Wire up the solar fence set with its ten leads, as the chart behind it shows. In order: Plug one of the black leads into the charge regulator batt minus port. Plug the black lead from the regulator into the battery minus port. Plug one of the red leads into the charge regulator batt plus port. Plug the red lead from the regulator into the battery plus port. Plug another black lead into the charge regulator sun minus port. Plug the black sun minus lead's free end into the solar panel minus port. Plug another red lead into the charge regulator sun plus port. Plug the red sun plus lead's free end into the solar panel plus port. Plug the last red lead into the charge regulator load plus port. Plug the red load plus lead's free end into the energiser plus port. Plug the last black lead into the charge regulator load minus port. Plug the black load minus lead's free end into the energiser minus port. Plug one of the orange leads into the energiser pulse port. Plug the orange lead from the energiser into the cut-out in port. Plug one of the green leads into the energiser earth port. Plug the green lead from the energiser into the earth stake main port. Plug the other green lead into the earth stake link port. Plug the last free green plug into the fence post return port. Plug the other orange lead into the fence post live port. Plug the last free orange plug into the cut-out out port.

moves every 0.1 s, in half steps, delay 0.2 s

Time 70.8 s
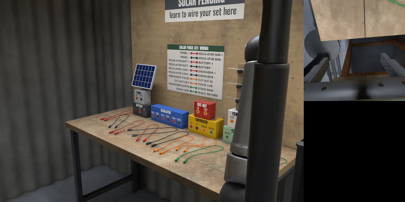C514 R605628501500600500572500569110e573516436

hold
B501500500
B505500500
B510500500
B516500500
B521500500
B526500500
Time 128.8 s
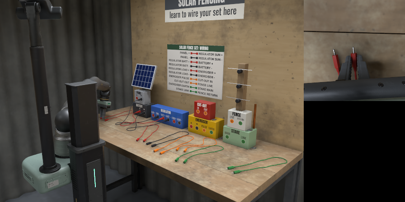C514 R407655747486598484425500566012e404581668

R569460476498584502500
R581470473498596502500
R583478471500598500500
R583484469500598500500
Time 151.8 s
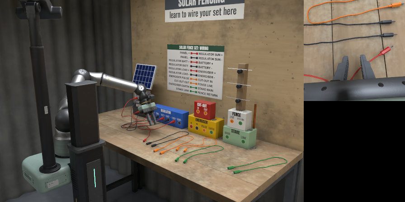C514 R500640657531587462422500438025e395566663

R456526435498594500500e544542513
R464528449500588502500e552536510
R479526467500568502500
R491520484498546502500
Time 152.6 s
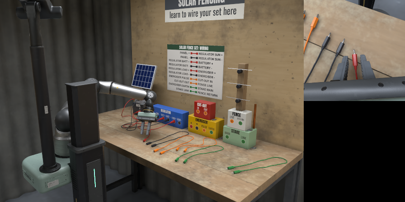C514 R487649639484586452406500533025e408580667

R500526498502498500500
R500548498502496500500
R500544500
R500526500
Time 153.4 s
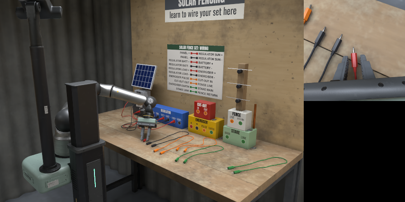C514 R487658639484587453405500531025e409584668

R500500500500500500475
hold
hold
hold
hold
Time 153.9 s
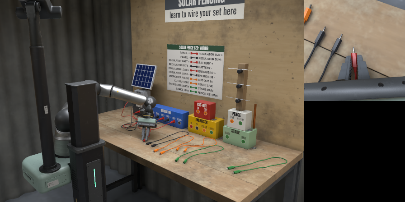C514 R487658639484587453405500531012e409584668

hold
R502490500
R504478502500498500500
R514460504500482500500
R528448509500462500500
R550448516500434500500e478470493
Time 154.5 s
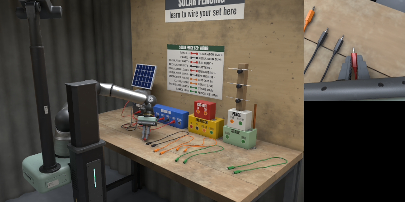C514 R488654639486587452404500529012e409583668

R567454522500410500500e476466491
R579466527500398500500
R585478527500396500500
R587488527500396500500
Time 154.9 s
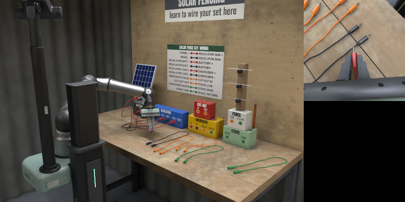C514 R500643643513587452403500474012e405575666

R587494527502396500500
R587500529502396500500
R585504529502396500500
R577506528502404500500
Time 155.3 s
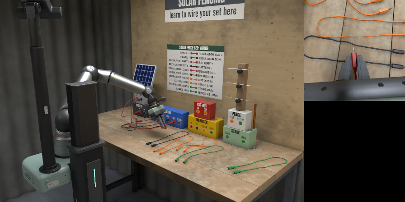C514 R519641649542587476451499413012e408560659

R569506528502414500500
R565508532502420500500
R565512534502420500500e617484398
R563514534504422500500e613510410
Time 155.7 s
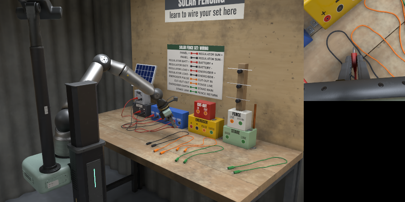C514 R536643656548588508519499402012e430543639

R559518536504440500500e594532437
R551522536502460500500
R535522529502480502500
R521516519502494502500
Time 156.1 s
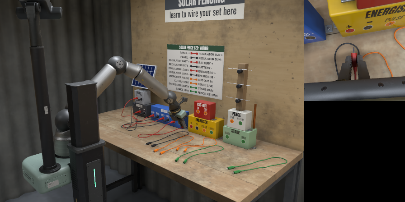C514 R549646663538587531564499423012e453544622

R510508508
hold
hold
hold
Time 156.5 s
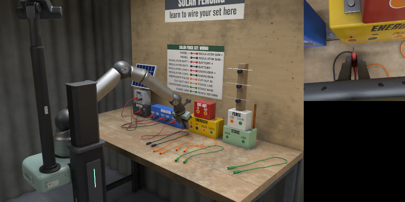C514 R553649667535587534569500427012e460551621

R506500508
R511500516
R515500519
R517498517
R521500519
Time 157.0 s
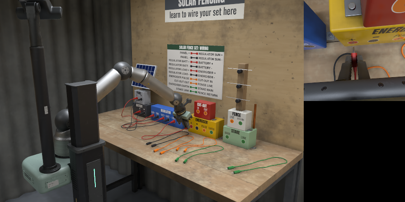C514 R555649669535587534569501427012e460552622

R523500523
R517500519500500498500
hold
hold
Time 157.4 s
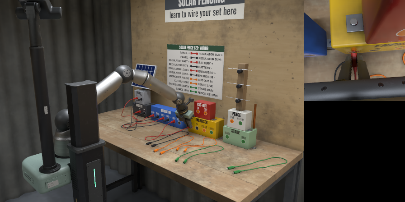C514 R558649672534588533569501427012e462557625

R504500506
R498500500
hold
R496498498
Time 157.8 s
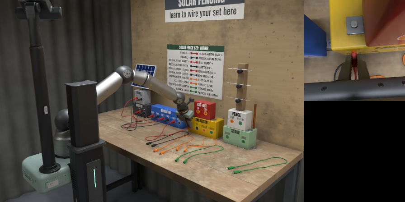C514 R558649672535588533569500427012e462557625

hold
hold
R498498500500500502513
R500498502
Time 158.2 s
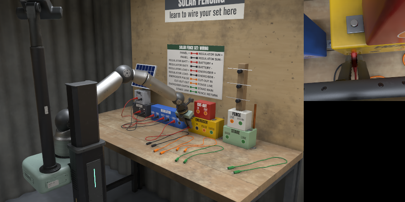C514 R558649672536587533568500427012e462556625

R500496500
R498494500
R494488496
R488482490
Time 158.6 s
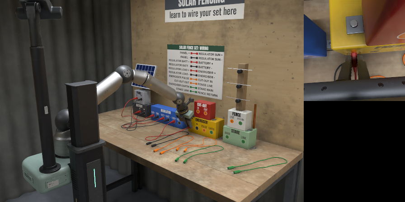C514 R558649672535588533568500427012e462557625

R477472479502508498500
R465472469500520500500
R449472460500546500500
R439478454500574500500
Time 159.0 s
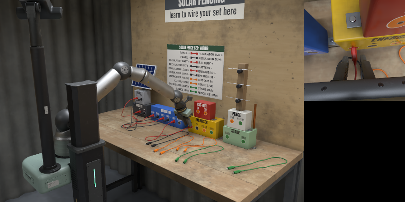C514 R554644668538587531563500422025e456549624

R433486454498590500500
R432490452498596500500
R432494452498598500500
R432494452498598498500e403578601
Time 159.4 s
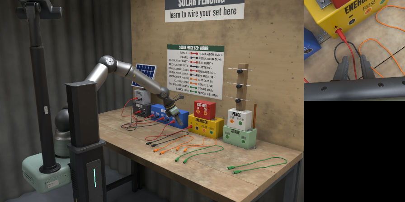C514 R541640659548587507514500401025e439544636

R431498454498598498500e423588586
R429502454498600500500
R429506454498600500500
R429506456498598500500
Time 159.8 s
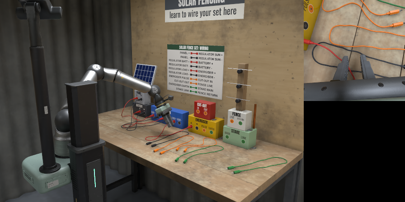C514 R526639648541587473444501417025e418558656

R429508454498598500500
R429512454498600502500
R429516456498600502500e526542509
R431520458498598502500
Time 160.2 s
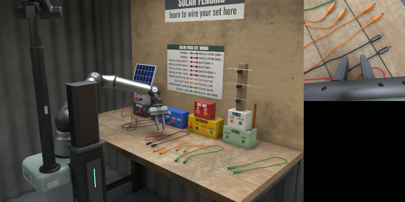C514 R510641638511587452402501478025e414571663

R437524462498596502500
R449526468498592502500
R469524483500572502500
R486520492500548502500e530518495
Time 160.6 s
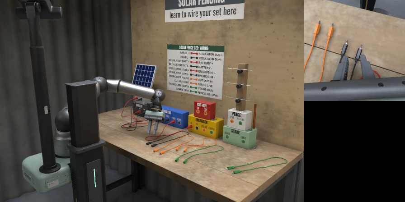C514 R496645629476587457413501550025e421578664

R496512496500524502500
R500504500
hold
hold
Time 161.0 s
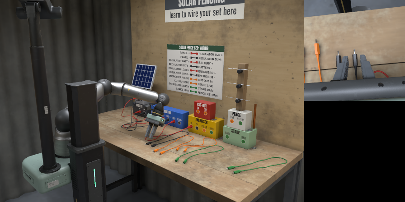C514 R493649627463587466433500574025e427581663

R498526500
R498548500
R500544500
R500526500500500498500
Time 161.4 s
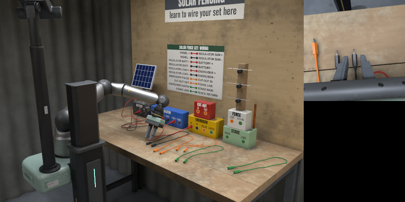C514 R493653627463586466432500574025e428582663

hold
hold
R500500500
hold
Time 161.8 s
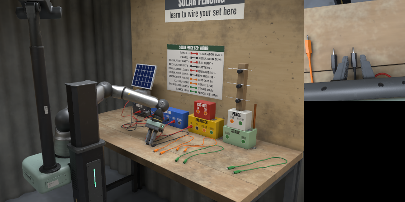C514 R493657627463587466432500574025e428585664

R500500500500500500475
hold
hold
hold
hold
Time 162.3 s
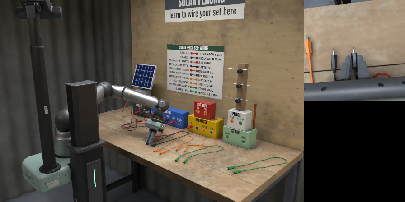C514 R493657627463587466432500574012e428585664

hold
R500492500
R502482502500498500500
R506468508500484500500
R511456516500464500500
R519452529500438500500e458480509
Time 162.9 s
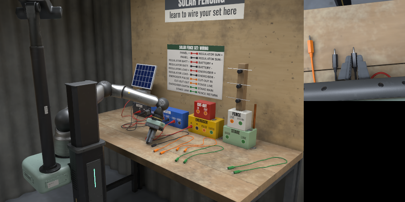C514 R493655628464587465431500572012e428584663

R529456543500418500500e446480510
R534466553500408500500e442478508
R538474555500406500500
R540482557500406500500
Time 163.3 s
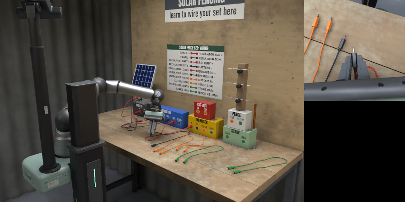C514 R498645635486587453404500529012e419579665

R540488559500406498500
R540492561500404498500
R542496561500404500500e470454485
R542498559500406500500e489446478
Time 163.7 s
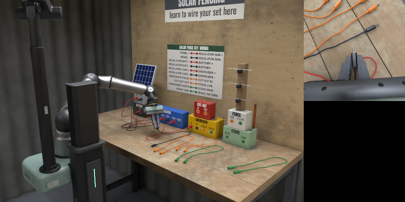C514 R507641648521587455410500457012e408572665

R542500561500404500500e507432466
R542504559502404502500e534420451
R544508557502404502500e564414436
R544512555502406500500e591418419
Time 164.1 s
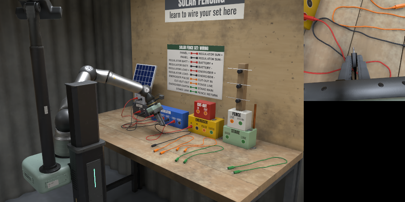C514 R516641662546587480462499408012e405560660

R544514557502406500500
R544514555500408502500
R544514551500414502500
R543514545502436500500
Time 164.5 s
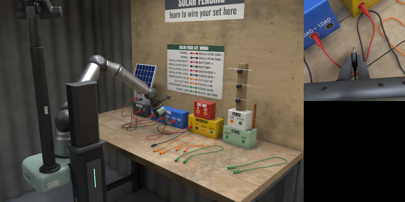C514 R526644675547587515532499405012e424544644

R539516537504460500500
R525518527502480502500
R516514513
R506508506
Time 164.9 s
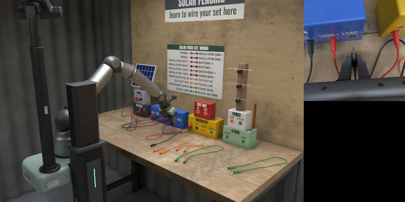C514 R534648684536587533568499427012e446544630

hold
hold
hold
R506500506
R514498512
